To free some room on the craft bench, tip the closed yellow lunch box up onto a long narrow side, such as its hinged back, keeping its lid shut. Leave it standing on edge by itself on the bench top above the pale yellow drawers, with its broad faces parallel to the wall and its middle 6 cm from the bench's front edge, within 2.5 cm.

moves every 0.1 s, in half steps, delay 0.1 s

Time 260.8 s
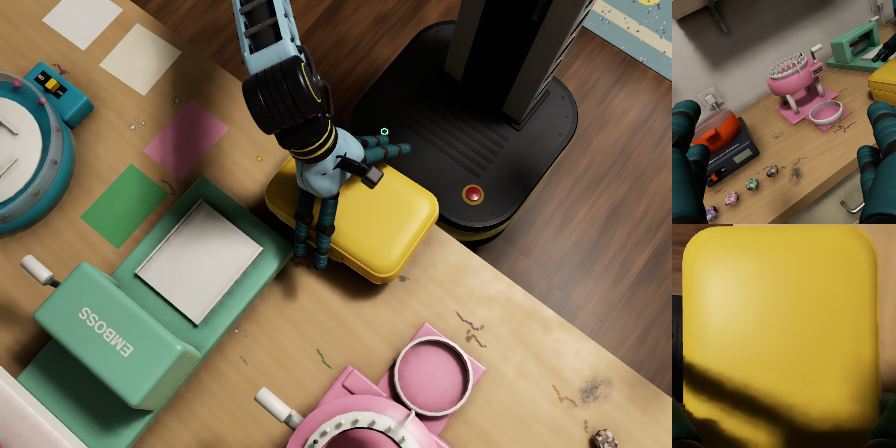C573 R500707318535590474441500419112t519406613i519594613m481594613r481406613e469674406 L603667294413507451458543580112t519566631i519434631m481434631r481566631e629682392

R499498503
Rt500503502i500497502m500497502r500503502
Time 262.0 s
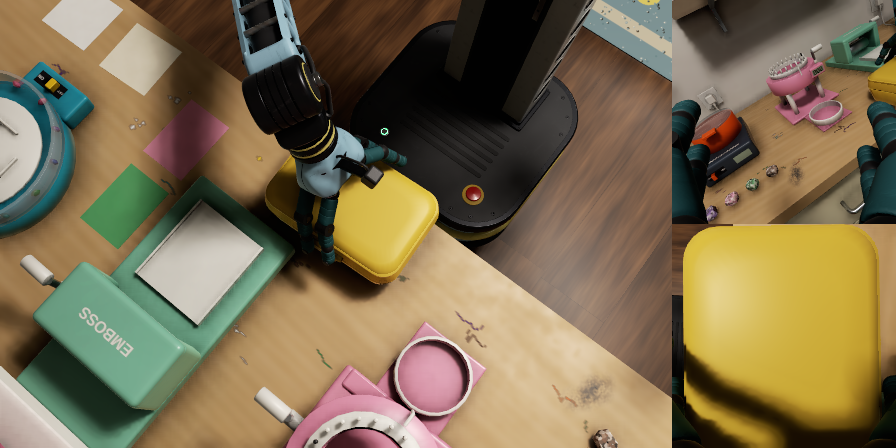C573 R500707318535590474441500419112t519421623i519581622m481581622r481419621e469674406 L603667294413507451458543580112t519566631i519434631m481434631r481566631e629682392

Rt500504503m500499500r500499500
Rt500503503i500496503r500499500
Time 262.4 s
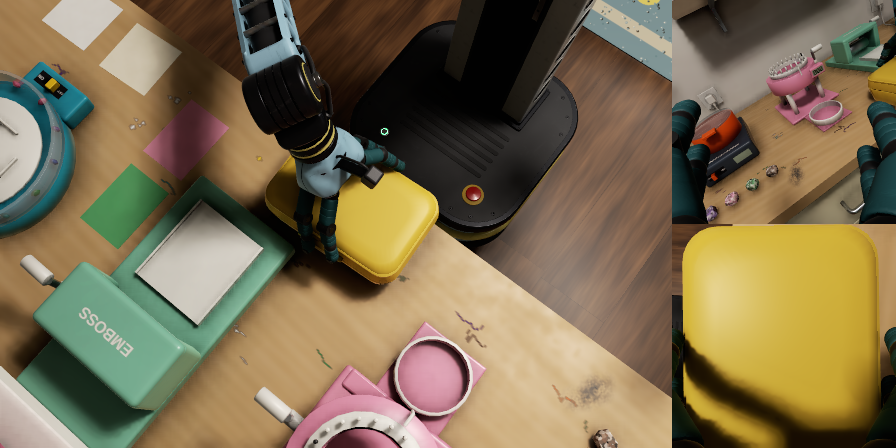C573 R500707318535590474441500419112t519425626i519575626m481580622r481418621e469674406 L603667294413507451458543580112t519566631i519434631m481434631r481566631e629682392

Rt500501500i500495503
Ri500495503
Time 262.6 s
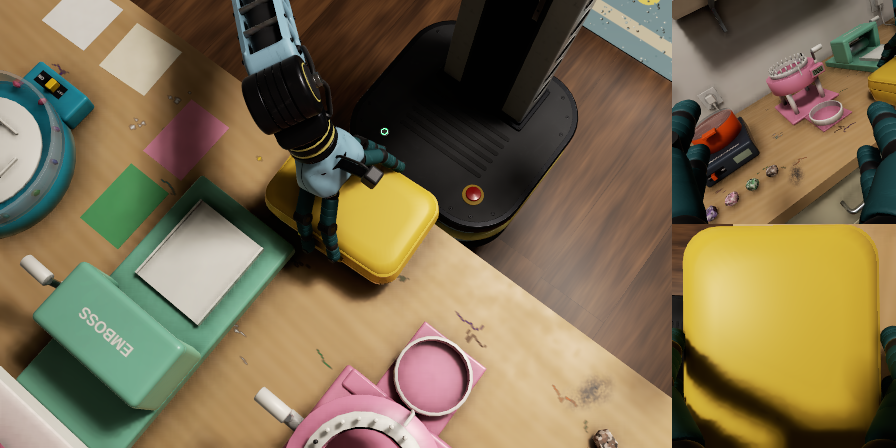C573 R500707318535590474441500419112t519426627i519573627m481581622r481418621e469674406 L603667294413507451458543580112t519566631i519434631m481434631r481566631e629682392

Rt500502501i500497501m500497501r500502501
Rt500507503i500491503m500491504r500508504
Rt500511505i500485505m500485507r500514507
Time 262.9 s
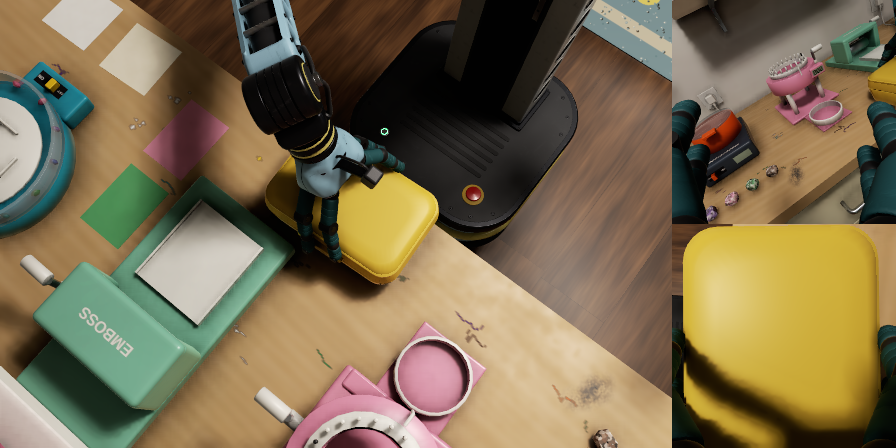C573 R500707318535590474441500419112t519427627i519571629m481580622r481418621e469674406 L603667294413507451458543580112t519566631i519434631m481434631r481566631e629682392

Rt500512504i500483505m500485507r500515507
Rt500511504m500485507r500512506
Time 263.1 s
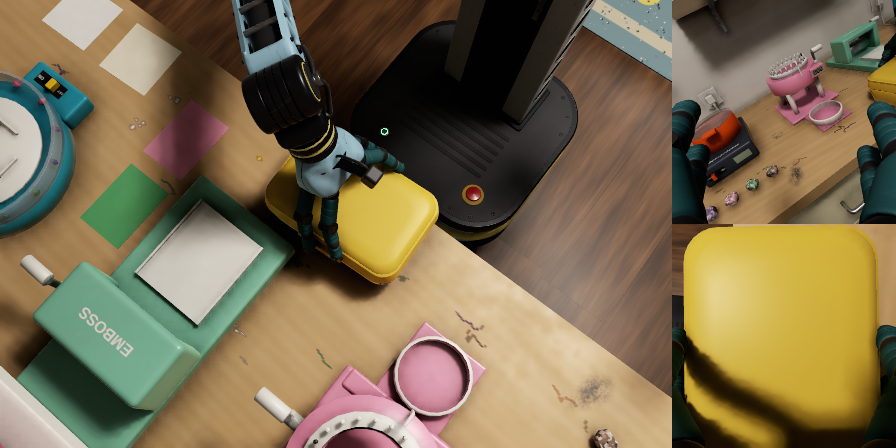C573 R500707318535590474441500419112t519428627i519570629m481579623r481421623e469674406 L603667294413507451458543580112t519566631i519434631m481434631r481566631e629682392

Ri500483505
Rr500510505
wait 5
R503502501500506500500
R504502500500512500500
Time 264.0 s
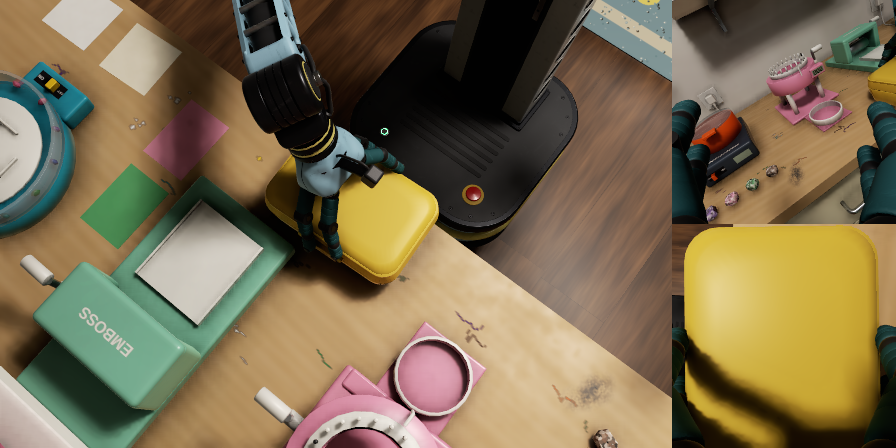C573 R500707318535590474441500419112t519429627i519569629m481579623r481422623e469674406 L603667294413507451458543580112t519566631i519434631m481434631r481566631e629682392

R511502499500524500500
R515502499502536499500t500511504m500485507r500509504
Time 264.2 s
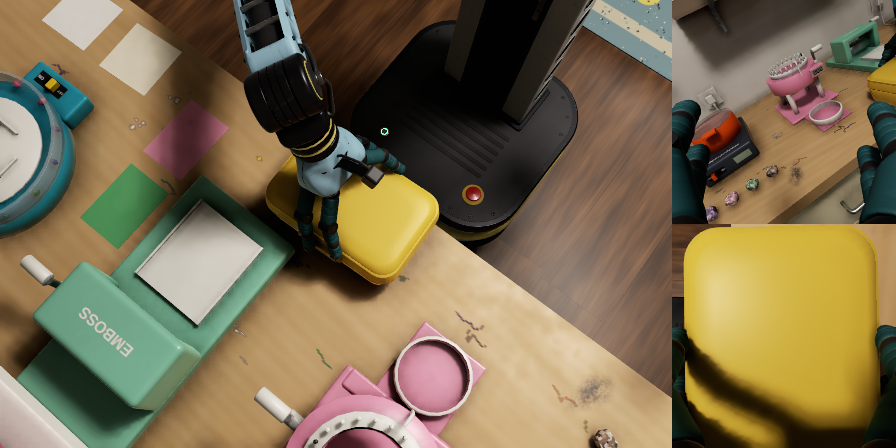C573 R500707318534590473438500421112t519429627i519569629m481579623r481422623e469675406 L603667294413507451458543580112t519566631i519434631m481434631r481566631e629682392

R518502500502544499500
R520502499500548500500e520522510
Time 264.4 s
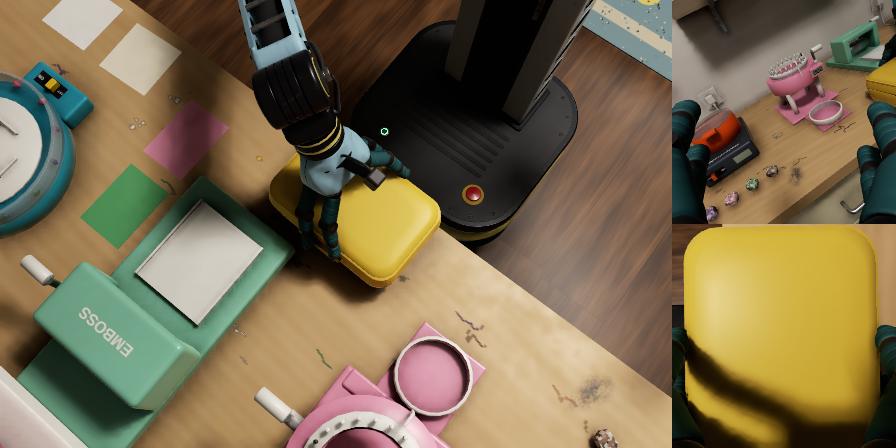C573 R501707317532590470432500426112t519429627i519569629m481578623r481422623e469675407 L603667294413507451458543580112t519566631i519434631m481434631r481566631e629682392

R518502500499548498500e525524510
R520502499499548498500
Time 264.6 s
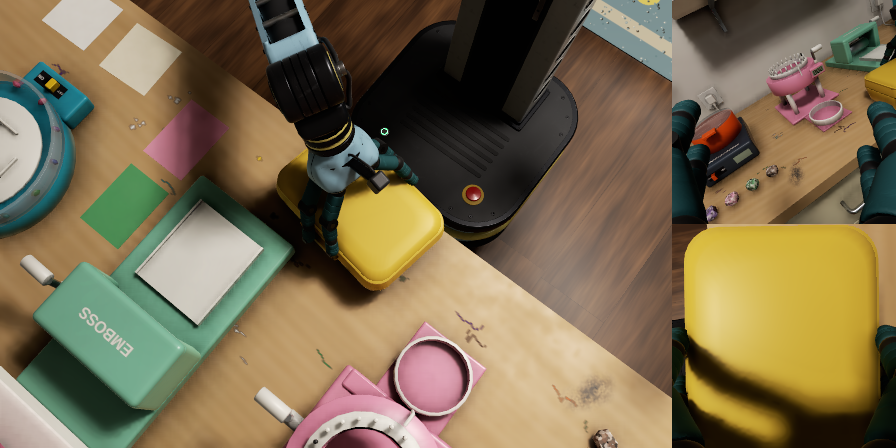C573 R502707317527590467423500436112t519429627i519569629m481579623r481423623e471677407 L603667294413507451458543580112t519566631i519434631m481434631r481566631e629682392

R517502499499548498500
R517502499502548499500
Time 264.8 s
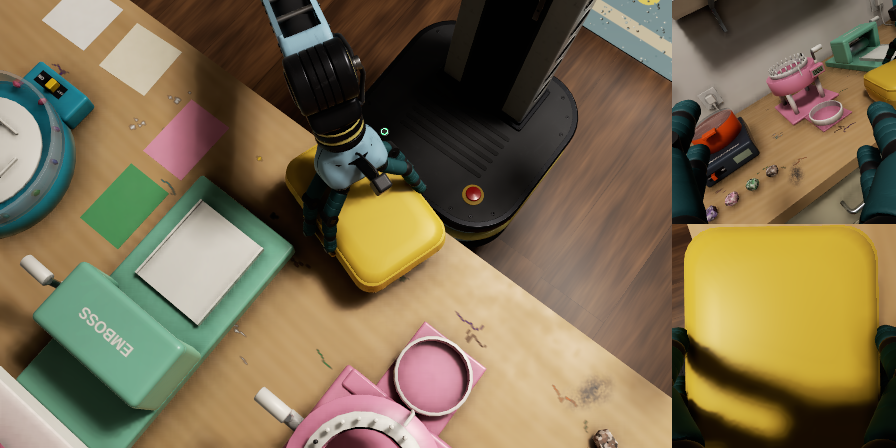C573 R504707317522590463415500448112t519429627i519569629m481579623r481423623e473679408 L603667294413507451458543580112t519566631i519434631m481434631r481566631e629682392

R515502499502548499500m500484507r500507504
R518502500502548499500e508500494
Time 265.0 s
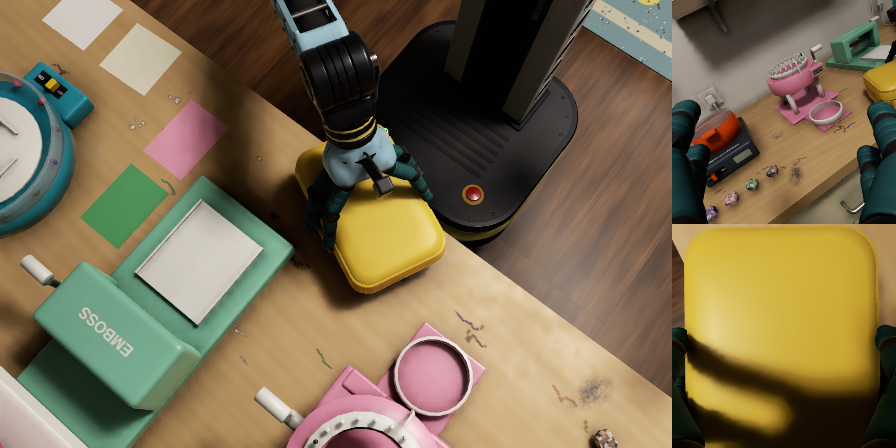C573 R505707316517590460408499461112t519429627i519569629m481579623r481423623e475680408 L603667294413507451458543580112t519566631i519434631m481434631r481566631e629682392

R516502501499548498500e493490490
R515502499499546498500e482480484
